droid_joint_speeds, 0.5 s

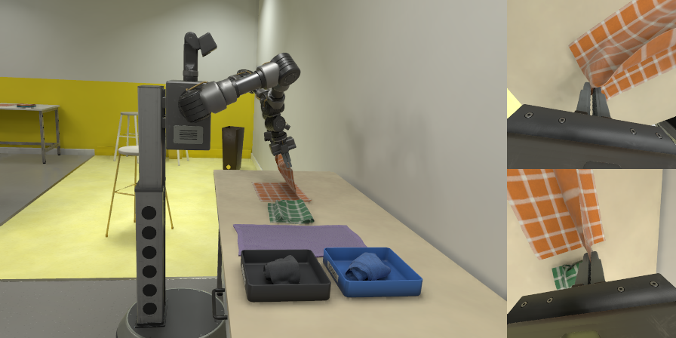R joints 116 -6 -127 111 -48 -11 -68, 504 0 994, 38 10 -92, 92 -1 38, 2. L joints 112 44 -124 117 -61 -2 -64, 502 299 992, 16 -5 -99, -69 -72 -8, 6. Torso joints 782. Base. Camera 56 -1819 1385, 15 96 -22, 99 -14 5

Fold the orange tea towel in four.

[-0.50, -0.16, 0.10, 0.20, -0.58, -0.63, 0.46, 1.00, -0.38, 0.14, 0.00, 0.25, 0.07, -0.47, -0.43, 0.95, -0.001, 0.000, 0.000, 0.000]
